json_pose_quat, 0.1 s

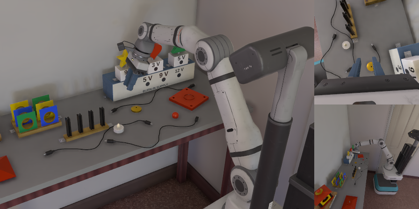R 684 36 872, 10 37 -92, 96 -27 -1, 30. Camera -496 824 1696, 66 -52 -54, -61 -79 2
{"arm": {"position": [0.684, 0.036, 0.872], "rotation": [0.122, -0.781, -0.593, -0.154], "gripper": 0.030}}

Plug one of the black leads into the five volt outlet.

{"arm": {"position": [0.684, 0.036, 0.852]}}
